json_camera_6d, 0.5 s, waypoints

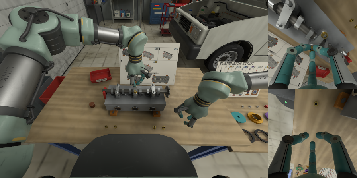R 256 146 496, -1 67 74, 27 -72 64, 24, tips 0 -20 147, 17 10 147, -17 10 146. L 7 -32 566, 0 67 74, -35 70 -62, 8, tips 0 11 146, 12 -6 146, -10 -6 146. Base. Head 0 48. Camera 1416, 0 -67 -74
{"right": {"position": [0.256, 0.146, 0.496], "rotation": [-0.962, -0.207, 0.179, 0.273, -0.715, 0.644], "gripper": 0.024, "thumb": [0.000, -0.020, 0.147], "index": [0.017, 0.010, 0.147], "middle": [-0.017, 0.010, 0.146]}, "left": {"position": [0.007, -0.032, 0.566], "rotation": [0.935, 0.262, -0.240, -0.355, 0.696, -0.624], "gripper": 0.008, "thumb": [0.000, 0.011, 0.146], "index": [0.012, -0.006, 0.146], "middle": [-0.010, -0.006, 0.146]}, "base": [0.000, 0.000, 0.000], "head": [-0.002, 0.836]}

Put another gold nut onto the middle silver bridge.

{"right": {"position": [0.256, 0.146, 0.496], "rotation": [-0.962, -0.207, 0.178, 0.273, -0.715, 0.644], "gripper": 0.024, "thumb": [0.000, -0.020, 0.147], "index": [0.018, 0.009, 0.147], "middle": [-0.017, 0.011, 0.146]}, "left": {"position": [0.007, -0.032, 0.566], "rotation": [1.000, 0.009, -0.008, -0.012, 0.747, -0.664], "gripper": 0.013, "thumb": [0.000, 0.014, 0.147], "index": [0.015, -0.008, 0.146], "middle": [-0.013, -0.008, 0.147]}, "base": [0.000, 0.000, 0.000], "head": [-0.003, 0.834]}
